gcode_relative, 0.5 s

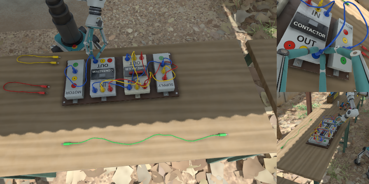R 661 -208 85, 33 -61 -72, -82 -57 11, 11, tips 0 -19 198, 9 4 198, -7 4 197. Base. Camera 1236 -495 876, -30 32 -90, 76 65 -2

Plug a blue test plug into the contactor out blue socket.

G91 G1 X3.5 Y-0.9 Z4.1 A28.6 B14.3 C-0.6 S18.1
M100 (thumb) 0.0 0.1 1.0
M100 (index) 1.6 2.0 1.2
M100 (middle) -3.5 2.7 2.6
